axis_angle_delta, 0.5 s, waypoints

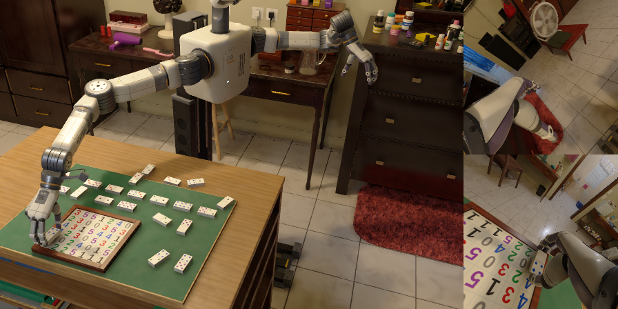R 134 -929 872, 5 -6 -100, 32 -94 8, 55, tips 15 11 124, 24 82 126, 6 82 126, -10 43 55, -22 42 51. L 569 214 1110, 0 0 -100, -100 0 0, 96, tips 15 12 123, 21 -106 124, 4 -106 125, -13 -107 122, -28 -104 102. Base. Camera 1151 -1399 1814, -50 67 -55, 80 60 2

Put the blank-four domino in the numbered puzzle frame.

right position: 0.1 -0.3 -0.7; rotation: 0.14 -0.65 0.75 0.8; gripper: 4.1; thumb: 0.0 1.2 -0.1; index: -0.1 -0.5 0.0; middle: 0.0 -0.6 -0.1; ring: 0.0 0.0 0.0; little: 0.1 0.0 0.0
left position: 0.0 0.0 0.0
base: 0.0 0.0 0.0
